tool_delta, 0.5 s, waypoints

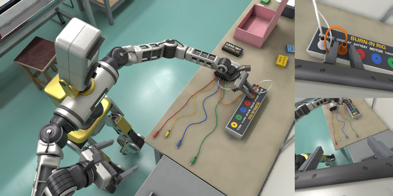R -133 750 267, 61 57 55, 68 -1 -74, 110. L 454 1093 705, 70 57 -44, -53 0 -85, 27. Base. Camera 1163, -6 84 54, 100 7 0

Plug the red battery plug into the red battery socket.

R500500500 L501501485501494493500 B500500500
